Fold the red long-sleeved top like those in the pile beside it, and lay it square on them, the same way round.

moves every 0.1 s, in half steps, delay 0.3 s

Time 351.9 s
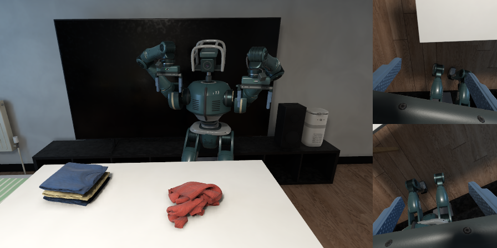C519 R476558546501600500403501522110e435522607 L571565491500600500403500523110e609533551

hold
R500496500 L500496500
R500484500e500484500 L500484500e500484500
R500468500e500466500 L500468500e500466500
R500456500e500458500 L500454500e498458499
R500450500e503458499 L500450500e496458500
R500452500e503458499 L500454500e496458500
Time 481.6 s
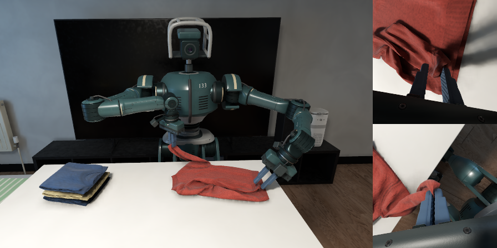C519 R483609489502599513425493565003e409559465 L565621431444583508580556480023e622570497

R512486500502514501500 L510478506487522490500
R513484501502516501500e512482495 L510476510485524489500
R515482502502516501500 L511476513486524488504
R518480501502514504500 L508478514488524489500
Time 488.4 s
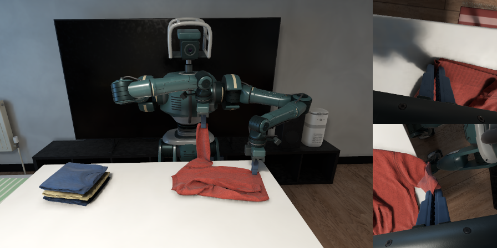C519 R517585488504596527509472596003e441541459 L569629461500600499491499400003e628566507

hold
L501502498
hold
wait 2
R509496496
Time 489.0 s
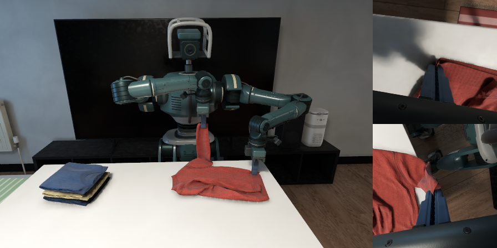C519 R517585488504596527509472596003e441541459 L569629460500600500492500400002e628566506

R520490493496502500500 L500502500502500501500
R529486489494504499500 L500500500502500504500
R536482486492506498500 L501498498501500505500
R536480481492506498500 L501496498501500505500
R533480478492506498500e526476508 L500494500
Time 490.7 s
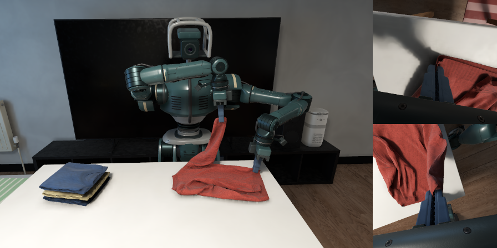C519 R534573467512599501512498599003e454529463 L569625459487599506491505400002e629565509

R506506457488494498500 L500496493505500507500
R506508457488492498500 L500496493503500506500
R506510457486492497500 L500496493503500506500
R506512457486494497500 L500496493505500507500
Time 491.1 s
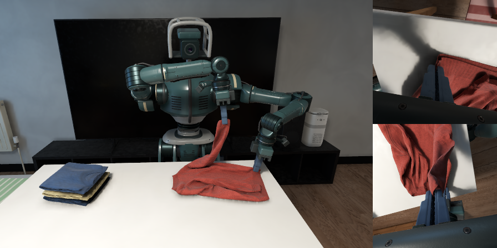C519 R536572457514599491508508599003e454529463 L569624458481598509491507401002e629565509

R506514457487494499500 L500496493505500507500
R506514457487494499500 L500496493504500505500
R504516461488492498500 L500498493504500505500
R503516463488492498500 L500498493503500506500
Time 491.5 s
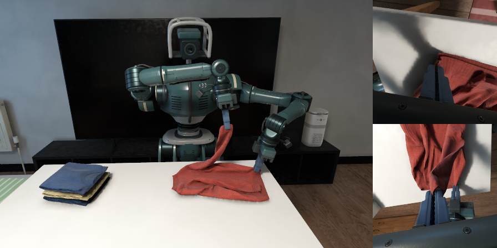C519 R537575447517597482503517598003e454531462 L569623456476596512491510401002e629565508

R503518463488494498500 L501500494503500506500
R502518464489496496500 L501500494504500505500
R501522466490496497500 L500502493506502506500
R501524466489494499500 L500502493506500506500
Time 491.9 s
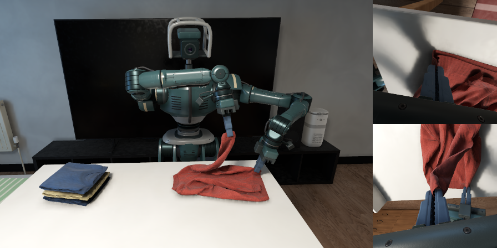C519 R538578438519595474497527596003e453533462 L569622455472595515490513401002e628566507

R502526464489494499500 L499502495504500505500
R503528467489494499500 L499502495504500505500
R502530469490494497500 L500502496505500503500
R501530470490494497500 L500502496505500503500
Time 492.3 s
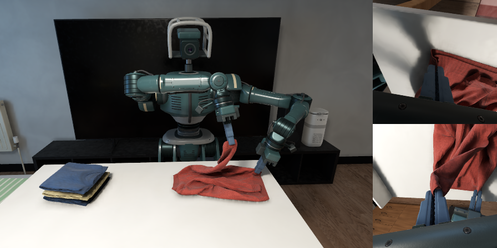C519 R538583430522592467494535594003e452537460 L569622453468593519490516402002e627566505

R502530471489494499500 L500502496504500505500
R501530473489494499500 L500504496504500505500
R501530473490496497500 L500504496502500504500
R501532475492496498500 L498502496502502504500
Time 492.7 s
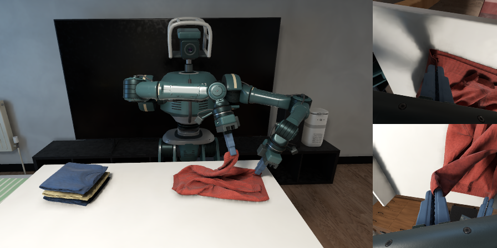C519 R539590424525589462491542591003e451541459 L569623452465591522489519403002e627567504

R501532478494496499500 L498502496
R501532478494496499500 L500504496502500501500
R500534479494496499500
R501534482494496499500 L501502498
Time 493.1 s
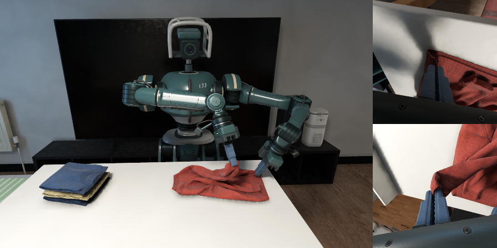C519 R539597418527586457488548587003e451545458 L569623451463590524487521403002e626568503

R501536482493496500500 L499504497501500503500
R502536480493496500500 L499504497
R501538482494496499500 L499504497
R501538487494496499500 L499504497502500501500
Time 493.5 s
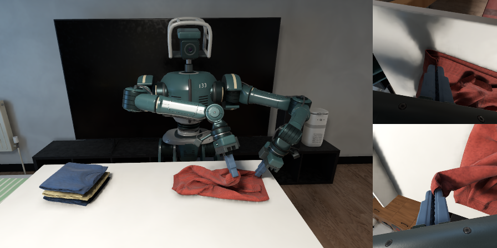C519 R539605413529584454486552584003e451549458 L569624451462589525487522403002e625568502

R500530488
R500520491498498499500 L500502500
R500512496498498499500
R500504500
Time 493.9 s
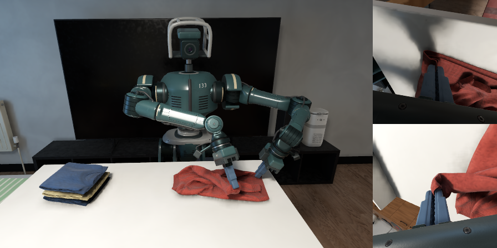C519 R539613410531582451484555582003e451554457 L569625450461588526487522403002e625569502

hold
R500498500
hold
hold
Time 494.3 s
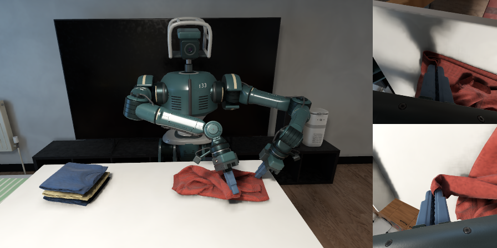C519 R539615409531581451483556581003e451555457 L569625450461588526487522403002e625569502

L500500500499500502518
hold
hold
hold
hold
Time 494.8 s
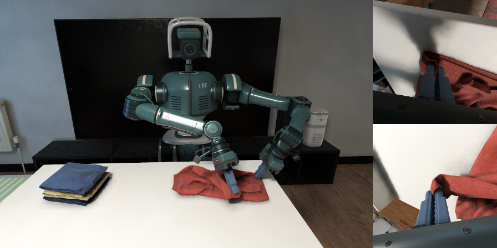C519 R539615409531581450483556581003e451555457 L569625450460588525487522403013e625569502

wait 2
L502496497
R498500499 L504490493500500500503
R497500498500502500500 L505486491
R497500498 L508484491
